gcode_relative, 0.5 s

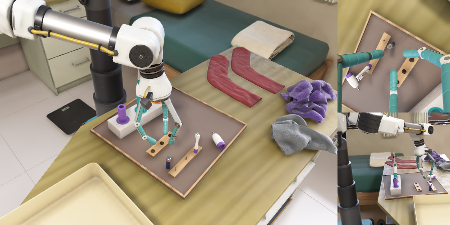R 583 -185 119, 19 3 -98, -98 -10 -20, 41, tips 0 -27 199, 23 13 199, -24 14 199. Camera 961 -552 690, -52 53 -67, 69 73 4

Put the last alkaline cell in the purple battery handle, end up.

G91 G1 X10.5 Y-0.9 Z-23.7 A0.2 B0.4 C-3.9 S41.4
